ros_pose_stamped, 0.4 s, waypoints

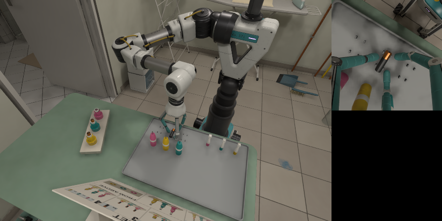R 445 -129 18, 0 0 -100, -16 99 0, 36, tips 0 -25 199, 21 12 199, -21 12 200. Base. Camera 912 95 704, -60 -35 -72, -51 86 1
pose: {position: {x: 0.4449, y: -0.1291, z: 0.0183}, orientation: {x: 0.082, y: -0.997, z: 0.000, w: 0.000}}
gripper: {position: 0.0362}
thumb: {thumb_x: 0.0000, thumb_y: -0.0246, thumb_z: 0.1993}
index: {index_x: 0.0210, index_y: 0.0124, index_z: 0.1994}
middle: {middle_x: -0.0211, middle_y: 0.0124, middle_z: 0.1995}
base: {forward: 0.0000, left: 0.0000, turn_left: 0.000}

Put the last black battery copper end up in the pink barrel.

pose: {position: {x: 0.4452, y: -0.1289, z: 0.0171}, orientation: {x: 0.082, y: -0.997, z: 0.000, w: 0.000}}
gripper: {position: 0.0267}
thumb: {thumb_x: 0.0000, thumb_y: -0.0206, thumb_z: 0.1993}
index: {index_x: 0.0170, index_y: 0.0094, index_z: 0.1994}
middle: {middle_x: -0.0170, middle_y: 0.0093, middle_z: 0.1995}
base: {forward: 0.0001, left: 0.0001, turn_left: 0.000}
